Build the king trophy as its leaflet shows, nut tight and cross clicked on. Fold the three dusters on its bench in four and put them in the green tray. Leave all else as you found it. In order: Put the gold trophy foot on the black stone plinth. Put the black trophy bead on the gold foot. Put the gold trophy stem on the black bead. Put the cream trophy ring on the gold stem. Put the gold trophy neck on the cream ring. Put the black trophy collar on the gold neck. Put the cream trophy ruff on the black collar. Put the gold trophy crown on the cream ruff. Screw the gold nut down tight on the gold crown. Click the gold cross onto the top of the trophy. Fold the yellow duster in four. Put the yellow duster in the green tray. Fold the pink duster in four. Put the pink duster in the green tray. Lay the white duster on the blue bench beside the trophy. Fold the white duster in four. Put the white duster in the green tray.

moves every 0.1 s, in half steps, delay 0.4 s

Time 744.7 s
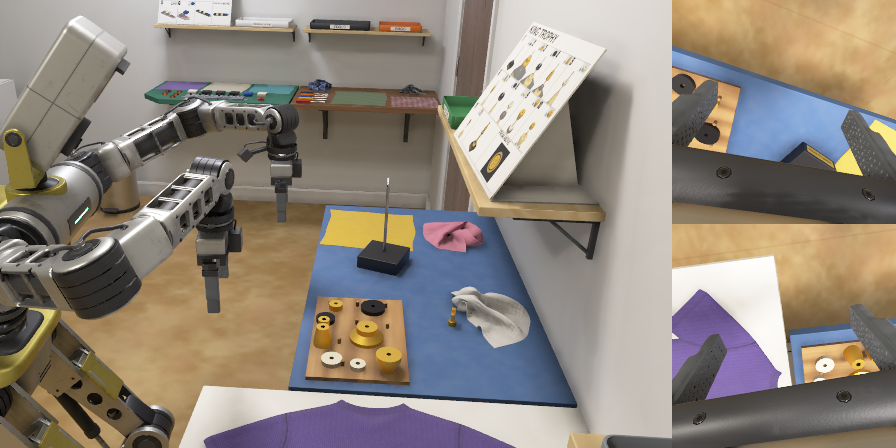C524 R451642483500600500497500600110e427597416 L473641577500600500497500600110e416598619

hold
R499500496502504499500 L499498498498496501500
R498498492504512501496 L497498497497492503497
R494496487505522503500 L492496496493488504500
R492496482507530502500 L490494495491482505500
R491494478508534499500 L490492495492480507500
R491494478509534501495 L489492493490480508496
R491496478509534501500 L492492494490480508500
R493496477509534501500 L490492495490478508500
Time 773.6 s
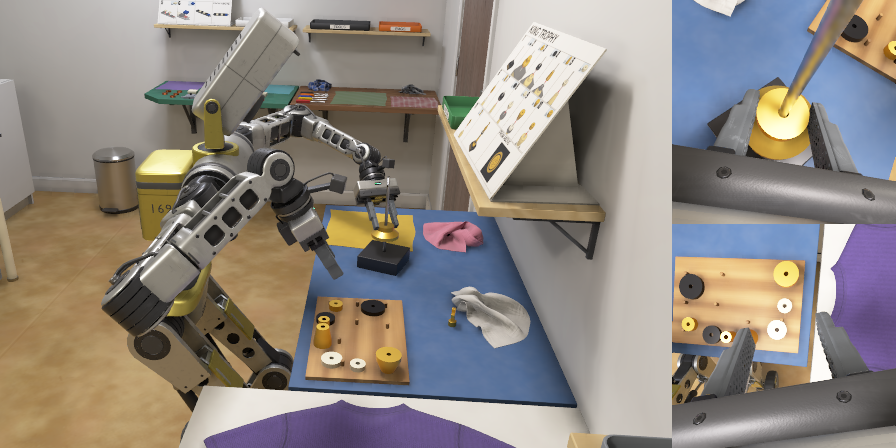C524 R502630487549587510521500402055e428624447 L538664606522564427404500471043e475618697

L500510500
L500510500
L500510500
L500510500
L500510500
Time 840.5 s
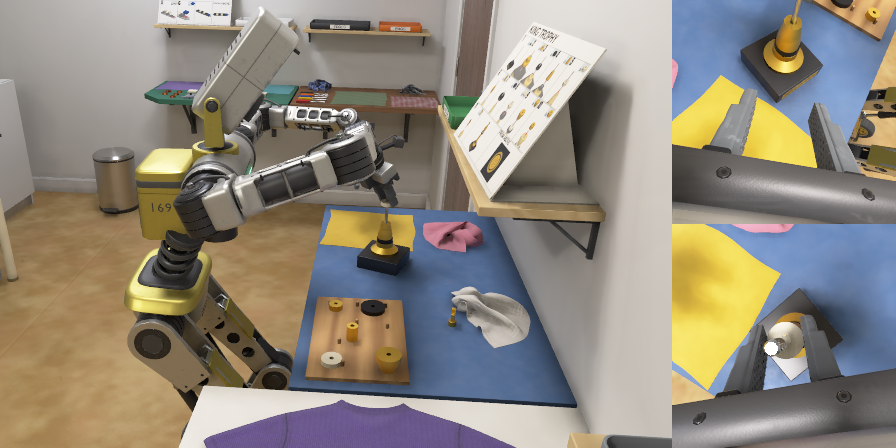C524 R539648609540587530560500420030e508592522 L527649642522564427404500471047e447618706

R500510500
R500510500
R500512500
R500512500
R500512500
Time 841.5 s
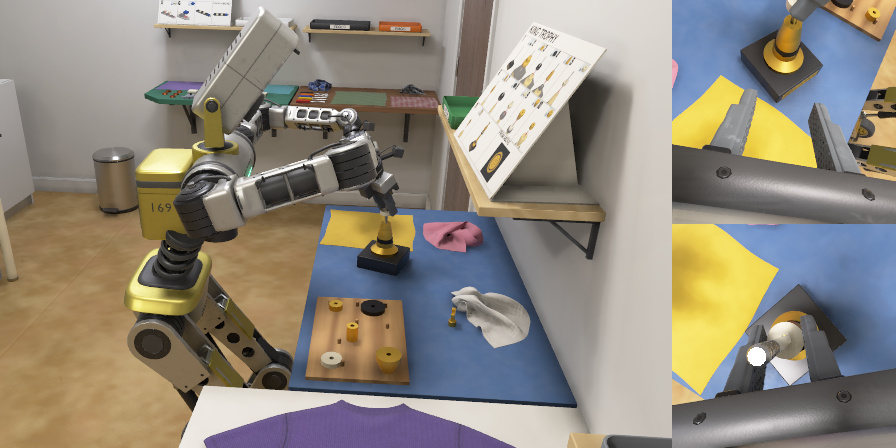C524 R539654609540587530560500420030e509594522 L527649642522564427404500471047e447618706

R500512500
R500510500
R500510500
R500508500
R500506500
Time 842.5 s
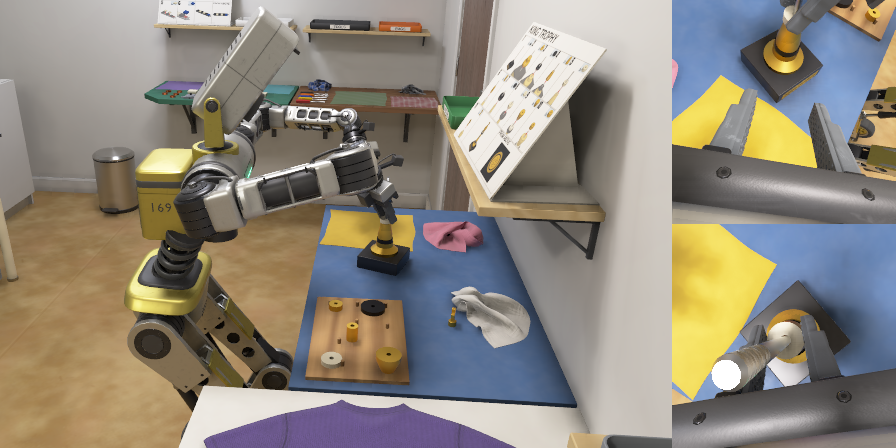C524 R539659609540587530560500420030e510597523 L527649642522564427404500471047e447618706

hold
R486488490
R469476476
R457464464
R449460453e483458453
R455470439500502500500e481466441
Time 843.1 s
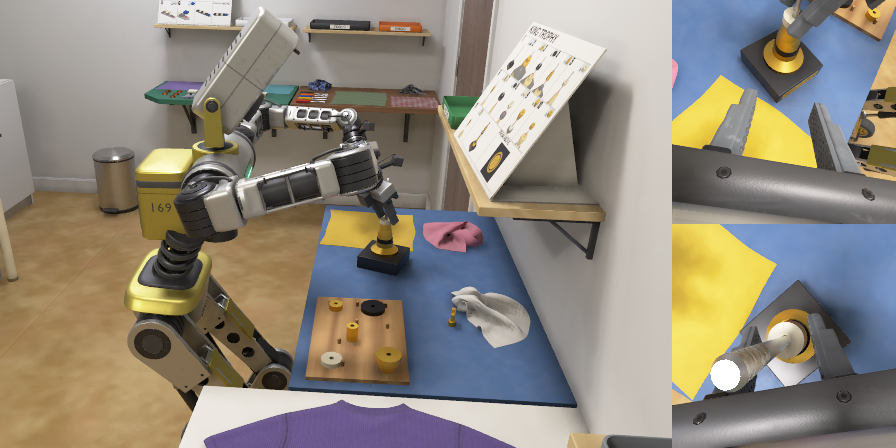C524 R539659609540587530560500420042e510596522 L527649642522564427404500471047e447618706

R465484425500504500500e482482430
R477498417500506500500e481494422
R484506413499508503497e478500421
R485510410499508503500e472502421
R486510412498508501500
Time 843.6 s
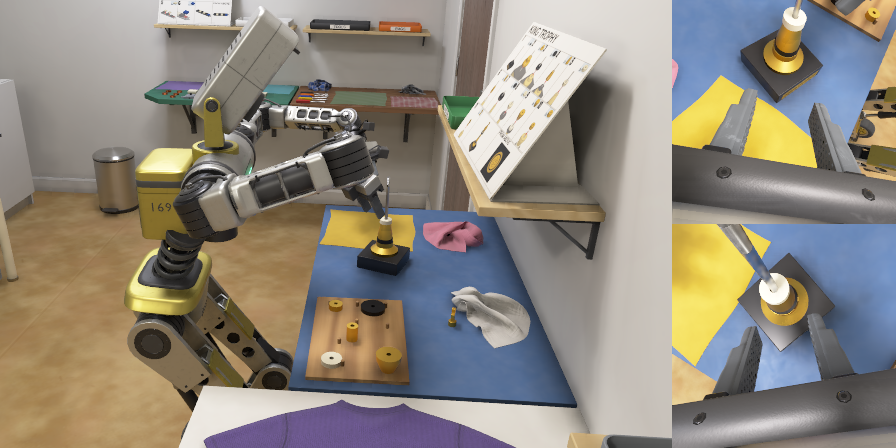C524 R527650596541586530559500419042e506588507 L527649642522564427404500471047e447618706

R486510412500508500500
R488510411500508500500
R488510411498508501500
R487510414498508501500
R487510414500508500500e433522423
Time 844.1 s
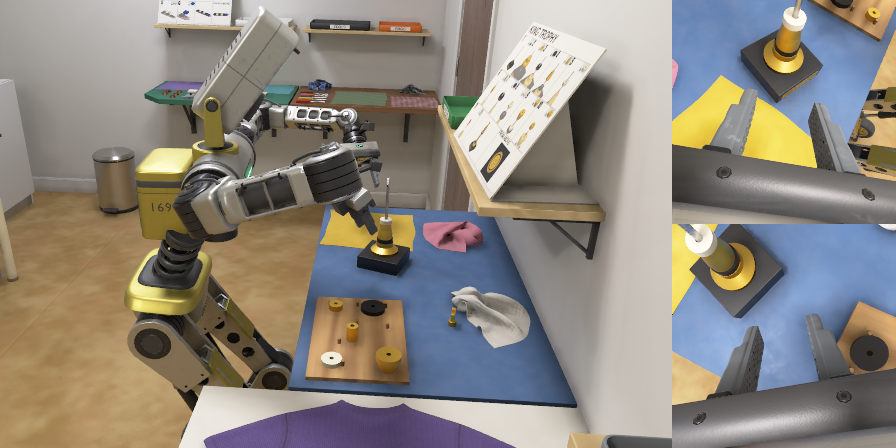C524 R522652570543586527553500415039e498590484 L527649642522564427404500471047e447618706

R486508412500506500500
R486508412498506501500
R489508420499508503500
R495506451
R499502484
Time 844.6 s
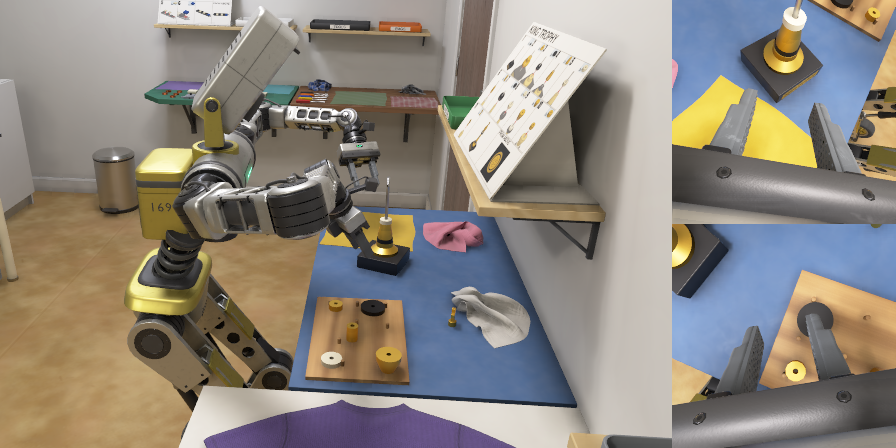C524 R519654546545586524547500412039e480597462 L527649642522564427404500471047e447618706

hold
hold
hold
R503502495500494500497
R503506491499486498500
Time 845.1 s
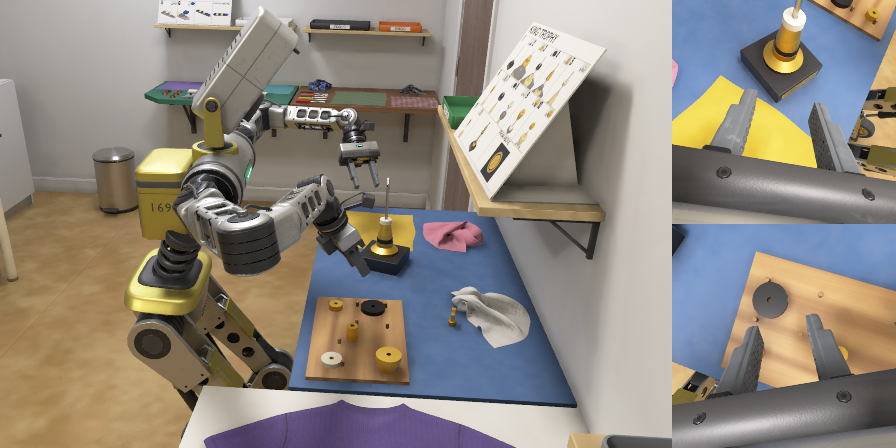C524 R517656534545587522544501410039e469603454 L527649642522564427404500471047e447618706

R504510486500478500500
R505510484500472500500
R505512482500470500500
R504516480500470500500
R500520479500468500500
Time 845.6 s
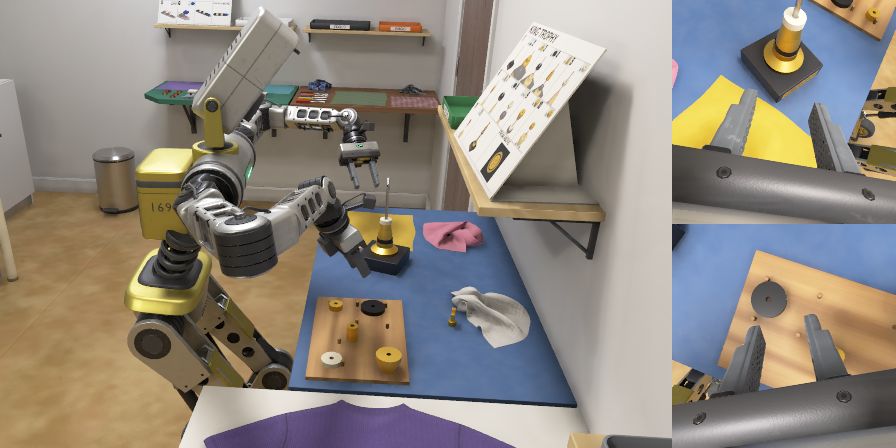C524 R518656533543587525550500413036e466605452 L527649642522564427404500471047e447618706

R496522476500468500500
R491528471499470498500
R486532471499470498500
R486532471500472500500
R487530473500476500500
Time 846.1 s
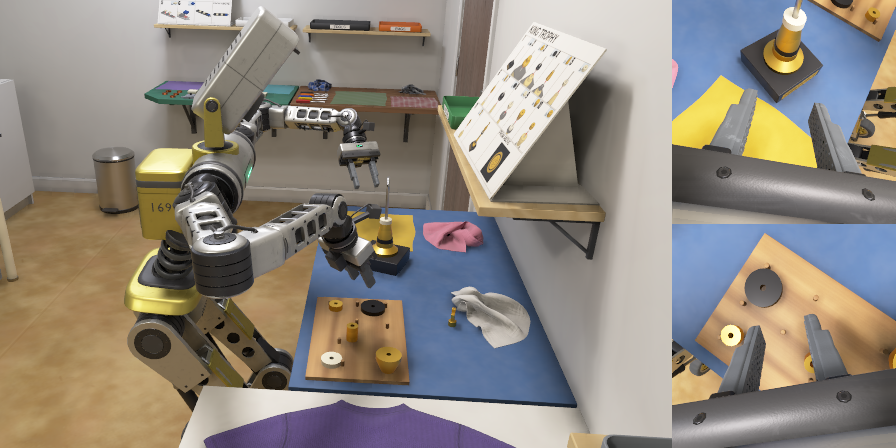C524 R518661527533587537575500434036e457611449 L527649642522564427404500471047e447618706

R489524478500482500500
R491516486500488500500
R498508492500494500500
hold
hold
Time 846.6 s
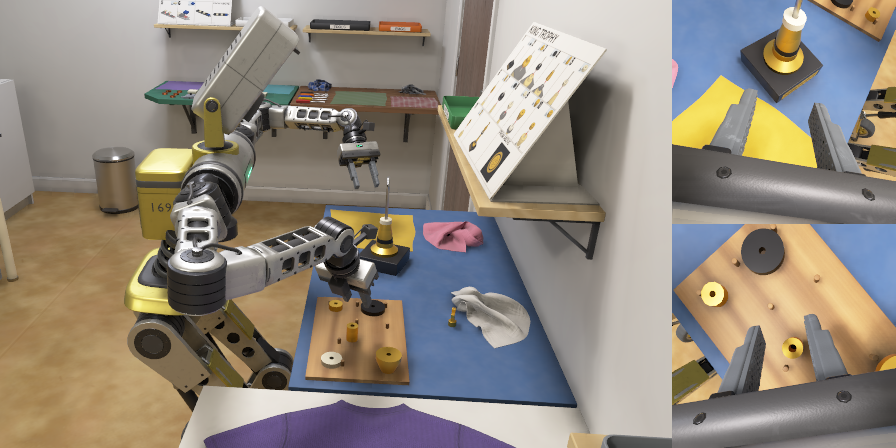C524 R515669520525586544588500452036e448616447 L527649642522564427404500471047e447618706

hold
R500502500
R500506500
R500508500
R500510500
R500512500
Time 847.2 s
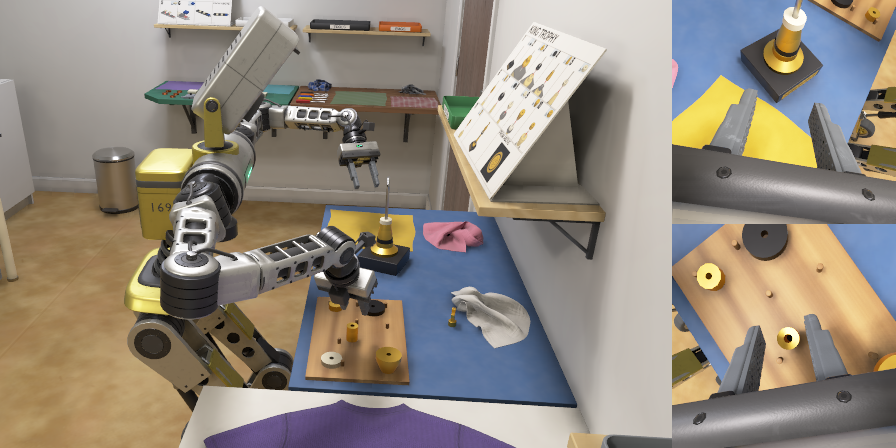C524 R514671519523586545589500455036e448617447 L527649642522564427404500471047e447618706

R500512500
R500510500
R500510500
R500512500
R500512500
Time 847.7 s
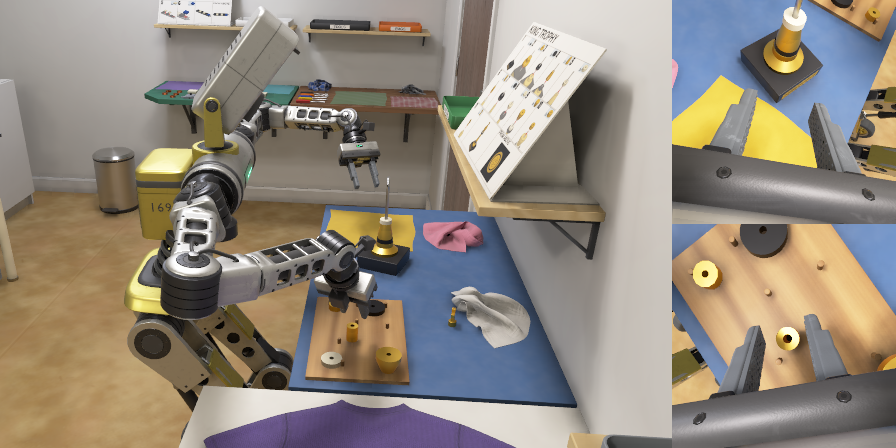C524 R514673519523586545589500455036e448617447 L527649642522564427404500471047e447618706

R500512500
R500512500
R500512500
R500510500
R500510500
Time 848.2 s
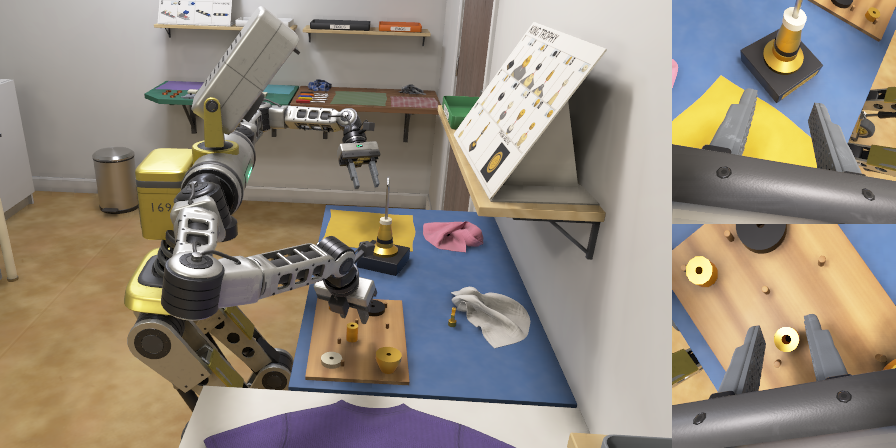C524 R514677519523586545589500455036e449617447 L527649642522564427404500471047e447618706

R500512500
R500512500
R500512500
R500512500
R500510500
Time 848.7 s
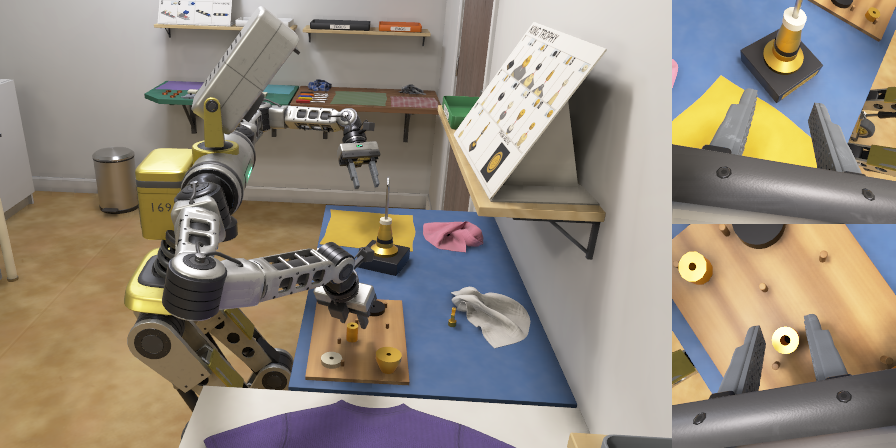C524 R514680519523586545589500455036e449617447 L527649642522564427404500471047e447618706

R500510500
R500510500
R500508500
R500506500
hold
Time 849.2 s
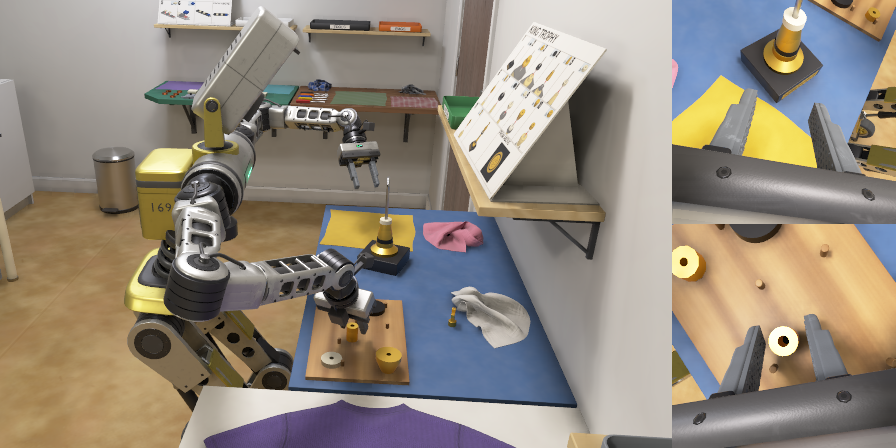C524 R514683519523586545589500455036e450618447 L527649642522564427404500471047e447618706

hold
hold
R500500500500500500493
hold
R500500500500500500493
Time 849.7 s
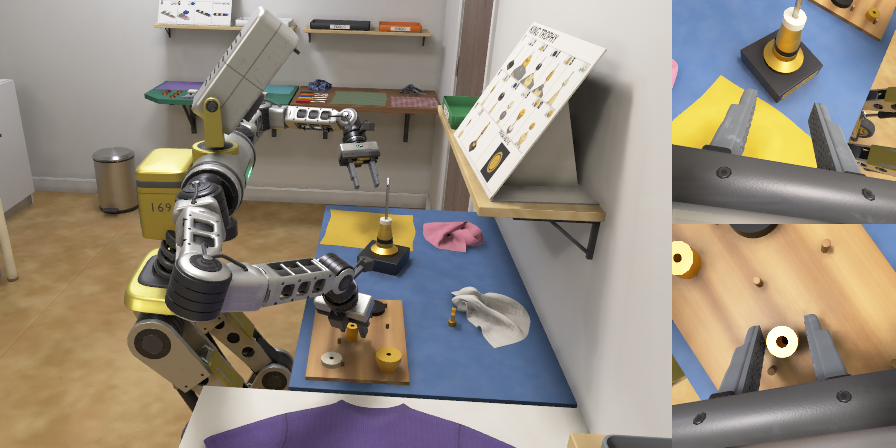C524 R514684519523586545589500455036e451618447 L527649642522564427404500471047e447618706

hold
R500500500500500500493
hold
hold
hold
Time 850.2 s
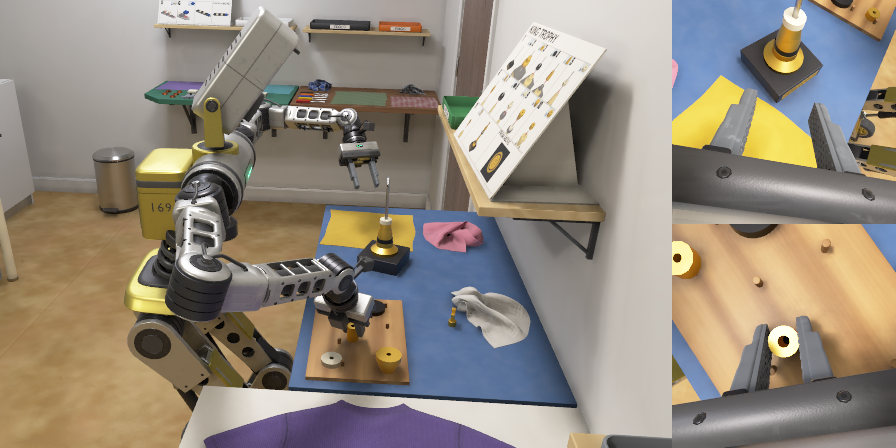C524 R514684519523586545589500455023e451618447 L527649642522564427404500471047e447618706

R500480500
R503456501
R506434504
R509420510
R514418523500504500500e523474505 Le501500502
R516422537500508500500
R519426544500510500500
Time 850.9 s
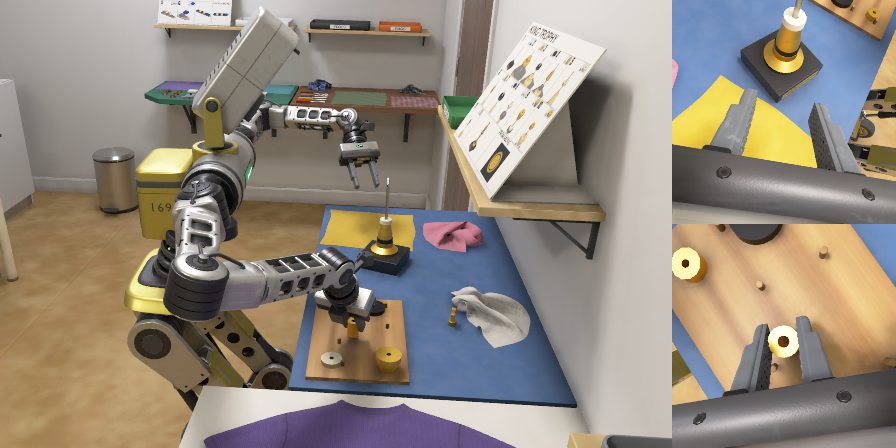C524 R515678519523586545589500455023e449617447 L527649642522564427404500471047e447618706

R519432551501510502500
R522432554500512500500
R522434556500512500500
R522434556500512500500e553444533
R522434556500512500500
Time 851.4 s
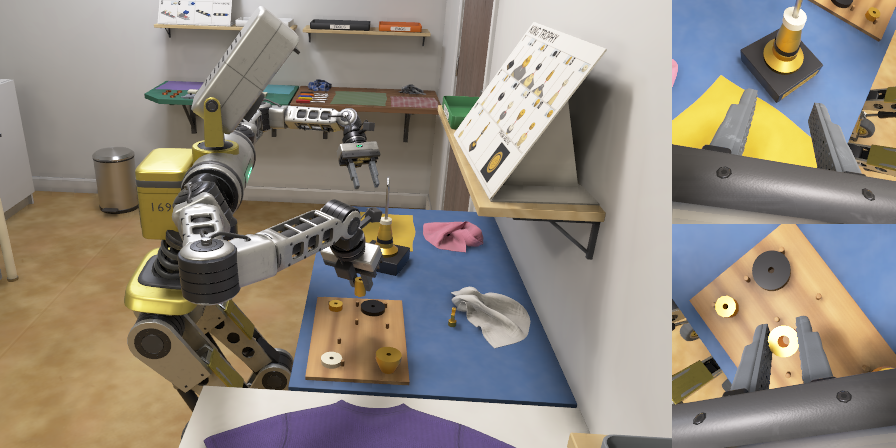C524 R519656527525587543587500450023e459608450 L527649642522564427404500471047e447618706

R520434555502512499500
R520434555502510499500
R523436558500510500500
R522440562500512500500
R522448567499512498500e533444563
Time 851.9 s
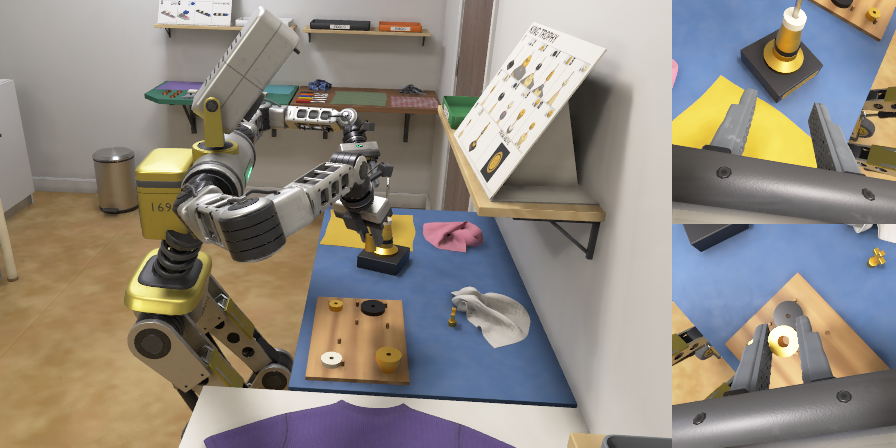C524 R525638543530587540580500440023e474594459 L527649642522564427404500471047e447618706

R519458572499512498500
R519470578502510499500
R519482584502510499500
R517492585500510500500
R514496588499508498500
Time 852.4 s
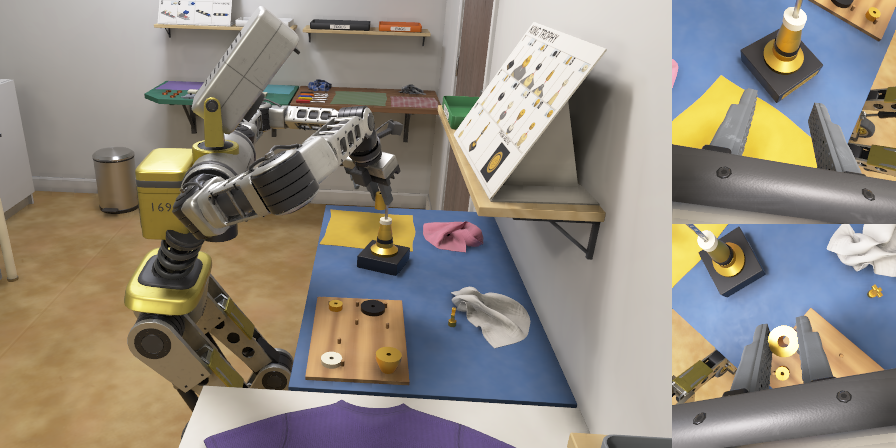C524 R531621562534587535572499431023e484579476 L527649642522564427404500471047e447618706

R514500588501508497500e523476585
R515500585502508499500e518480587
R515500585502508499500
R515502585500508500500
R513506578500508500500
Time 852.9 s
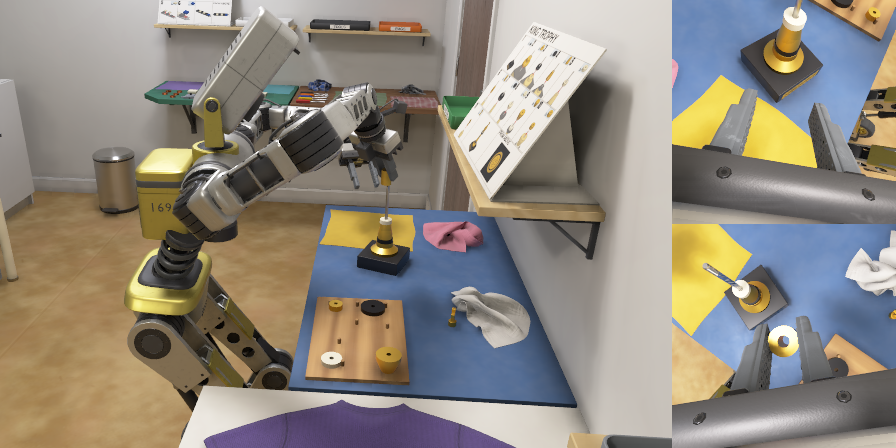C524 R535619583537587533567499426023e493572499 L527649642522564427404500471047e447618706

R510512564502506499500
R508520537501504497500
R503526516
R499516504
R500506500
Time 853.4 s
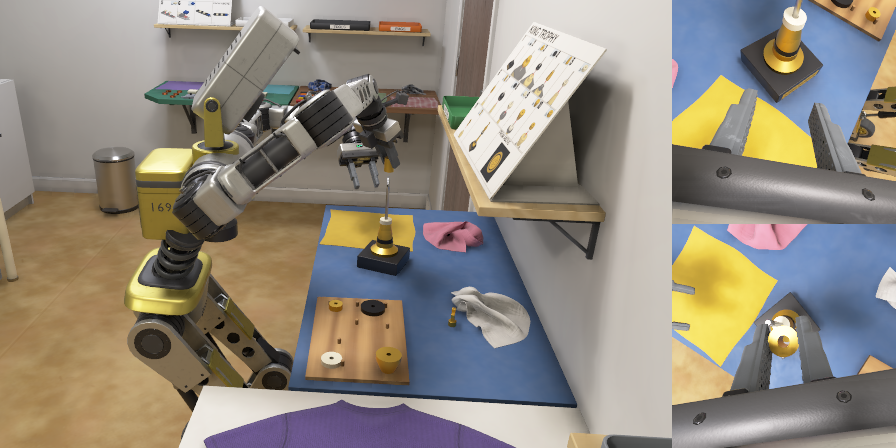C524 R539620606539587530561500421023e497571521 L527649642522564427404500471047e447618706

hold
hold
hold
R497502499
R497506499
R500506500
